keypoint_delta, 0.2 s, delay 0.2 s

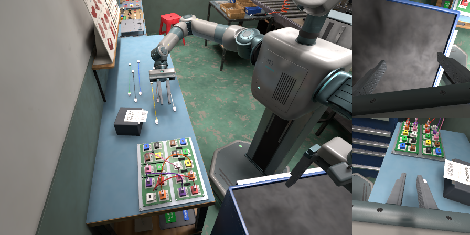R -57 621 744, 13 58 -80, -99 0 -16, 27. L 308 445 171, 0 100 0, -47 0 88, 128. Base. Camera 1509, -1 70 72, 100 1 0

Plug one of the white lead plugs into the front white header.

R536533563502499501502499500 L500500500 B500500500
